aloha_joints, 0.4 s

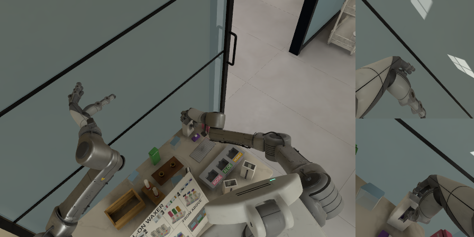R joints 43 27 -62 55 19 -9 41, 806 -147 102, 32 17 -93, 82 44 36, 39, tips 14 23 134, 26 78 136, 6 78 135, -11 43 71. L joints 46 59 -23 133 17 -72 144, 663 225 728, 71 -70 -8, -70 -71 -1, 104, tips 9 10 133, 25 -112 135, 7 -113 135, -11 -113 131. Torso joints 924. Base. Camera -34 181 1438, 55 -18 -82, -41 -91 -8
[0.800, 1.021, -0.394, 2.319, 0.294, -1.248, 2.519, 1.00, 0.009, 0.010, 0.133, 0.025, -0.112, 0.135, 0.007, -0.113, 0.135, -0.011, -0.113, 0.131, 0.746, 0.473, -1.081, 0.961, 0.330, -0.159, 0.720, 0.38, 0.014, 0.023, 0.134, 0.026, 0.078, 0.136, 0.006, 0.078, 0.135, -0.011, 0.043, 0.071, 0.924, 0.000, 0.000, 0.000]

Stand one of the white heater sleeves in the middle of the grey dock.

[0.800, 1.021, -0.394, 2.319, 0.294, -1.248, 2.519, 1.00, 0.009, 0.010, 0.133, 0.025, -0.112, 0.135, 0.007, -0.113, 0.135, -0.011, -0.113, 0.131, 0.746, 0.473, -1.082, 0.960, 0.331, -0.159, 0.720, 0.21, 0.015, 0.035, 0.132, 0.025, 0.070, 0.135, 0.006, 0.073, 0.134, -0.011, 0.043, 0.068, 0.924, 0.000, 0.000, 0.000]
